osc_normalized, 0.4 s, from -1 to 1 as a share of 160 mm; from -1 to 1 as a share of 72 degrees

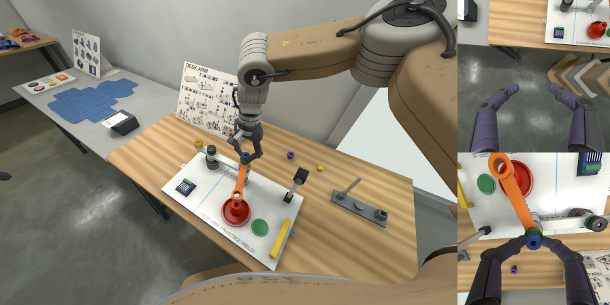R 436 -151 1000, 0 0 -100, 80 60 -1, 20, tips 0 -19 146, 0 18 146. L 357 358 1189, 23 -19 -95, -64 -77 0, 50, tips 0 34 146, 0 -33 147. Base. Head -13 49. Camera 93 -16 1429, 64 -15 -75, -22 -98 0

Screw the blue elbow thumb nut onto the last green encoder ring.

[0.002, -0.003, 0.007, 0.001, 0.005, 0.279, 0.54, 0.000, -0.154, 0.053, 0.000, 0.192, 0.077, 0.000, 0.000, 0.000, 0.000, 0.000, 0.000, 0.21, 0.000, 0.000, 0.000, 0.000, 0.000, 0.000, 0.000, 0.000, 0.000, 0.000, 0.000]
